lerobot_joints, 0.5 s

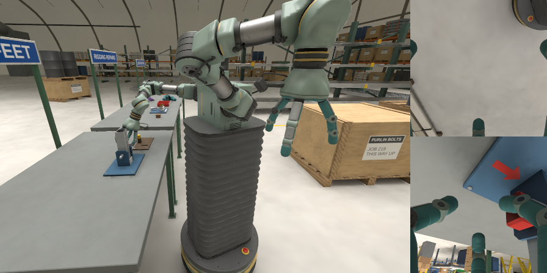R joints 95 49 -105 123 -146 86 164, 516 -218 90, 46 1 -89, 27 95 15, 55, tips 0 -35 147, 31 17 147, -30 17 146. L joints 123 20 61 100 14 124 97, 164 587 358, 0 0 -100, 0 -100 0, 142, tips 0 82 147, 71 -41 147, -71 -41 147. Torso joints 377. Base. Camera 519 863 516, -39 -84 -37, -91 42 1
{"right_j1.pos": 95.4, "right_j2.pos": 49.1, "right_j3.pos": -105.2, "right_j4.pos": 123.5, "right_j5.pos": -146.0, "right_j6.pos": 86.0, "right_j7.pos": 164.3, "right_grip.pos": 38, "right_thumb_x.pos": 0.0, "right_thumb_y.pos": -35.5, "right_thumb_z.pos": 146.5, "right_index_x.pos": 30.6, "right_index_y.pos": 17.5, "right_index_z.pos": 146.7, "right_middle_x.pos": -30.5, "right_middle_y.pos": 17.4, "right_middle_z.pos": 146.4, "left_j1.pos": 122.6, "left_j2.pos": 19.5, "left_j3.pos": 60.9, "left_j4.pos": 99.7, "left_j5.pos": 13.6, "left_j6.pos": 123.7, "left_j7.pos": 96.8, "left_grip.pos": 100, "left_thumb_x.pos": 0.0, "left_thumb_y.pos": 82.0, "left_thumb_z.pos": 146.6, "left_index_x.pos": 71.1, "left_index_y.pos": -41.1, "left_index_z.pos": 146.5, "left_middle_x.pos": -71.1, "left_middle_y.pos": -41.1, "left_middle_z.pos": 146.5, "t1.pos": 376.5, "forward.pos": 0.0, "left.pos": 0.0, "turn_left.pos": 0.0}

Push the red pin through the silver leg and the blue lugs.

{"right_j1.pos": 95.1, "right_j2.pos": 47.4, "right_j3.pos": -104.8, "right_j4.pos": 122.6, "right_j5.pos": -146.2, "right_j6.pos": 86.6, "right_j7.pos": 165.0, "right_grip.pos": 39, "right_thumb_x.pos": 0.0, "right_thumb_y.pos": -35.6, "right_thumb_z.pos": 146.5, "right_index_x.pos": 30.2, "right_index_y.pos": 17.8, "right_index_z.pos": 146.7, "right_middle_x.pos": -30.7, "right_middle_y.pos": 17.6, "right_middle_z.pos": 146.4, "left_j1.pos": 122.6, "left_j2.pos": 19.5, "left_j3.pos": 60.9, "left_j4.pos": 99.6, "left_j5.pos": 13.6, "left_j6.pos": 123.8, "left_j7.pos": 96.9, "left_grip.pos": 100, "left_thumb_x.pos": 0.0, "left_thumb_y.pos": 82.0, "left_thumb_z.pos": 146.6, "left_index_x.pos": 71.1, "left_index_y.pos": -41.1, "left_index_z.pos": 146.5, "left_middle_x.pos": -71.1, "left_middle_y.pos": -41.1, "left_middle_z.pos": 146.5, "t1.pos": 376.5, "forward.pos": 0.1, "left.pos": 0.1, "turn_left.pos": 0.0}
